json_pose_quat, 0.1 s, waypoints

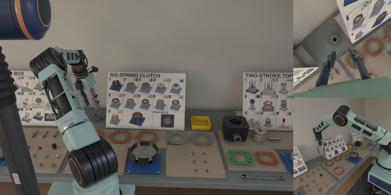R 673 185 140, 22 -9 -97, -37 -93 1, 51. Base. Camera -544 -196 824, 88 7 -47, 7 -100 -2
{"arm": {"position": [0.673, 0.185, 0.140], "rotation": [0.026, 0.975, -0.187, 0.116], "gripper": 0.051}, "base": [0.000, 0.000, 0.000]}

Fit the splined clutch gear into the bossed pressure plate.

{"arm": {"position": [0.738, 0.192, 0.140], "rotation": [0.025, 0.970, -0.202, 0.131]}, "base": [0.000, 0.000, -0.001]}
